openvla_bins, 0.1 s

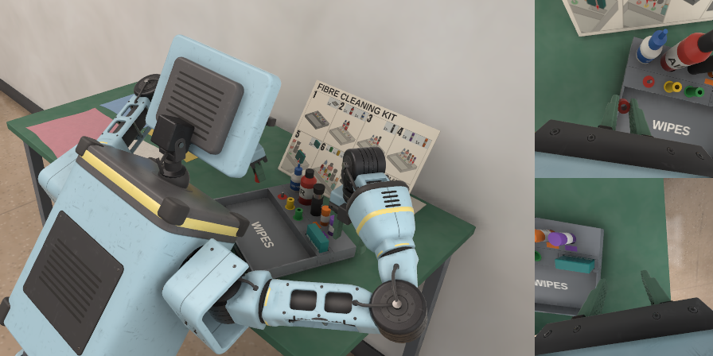R 187 143 1219, -6 83 56, 71 43 -55, 59. L -22 -10 1491, 25 71 65, 41 53 -74, 19. Base. Camera 920, 6 -83 -56

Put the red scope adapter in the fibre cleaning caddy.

128 128 128 128 128 128 136 140 132 125 128 128 128 0 128 128 128
